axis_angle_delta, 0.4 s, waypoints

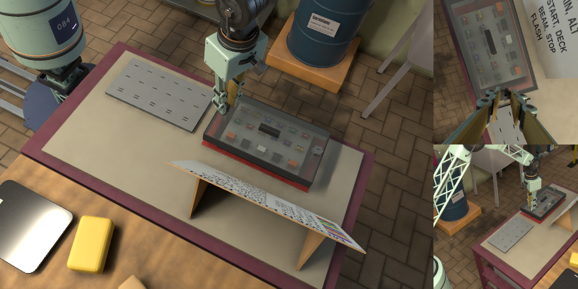R 840 -147 990, 0 0 -100, -41 -91 0, 25. Base. Camera 1022 -716 1800, -16 47 -87, 89 44 8

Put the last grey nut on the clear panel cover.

position: 0.0 0.0 -0.9; gripper: 0.0
base: 0.0 0.0 0.0
